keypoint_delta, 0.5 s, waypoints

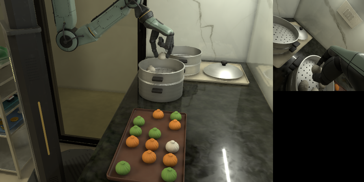R 114 347 1088, 0 99 -11, 98 -2 -20, 17, tips 20 31 149, 21 79 151, 8 53 78, -13 51 69. Base. Camera 1336, 0 44 90, 100 0 0

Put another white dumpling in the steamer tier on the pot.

R507510521516499499487500503t501505499i501495499m500500501r500500500 B500500500
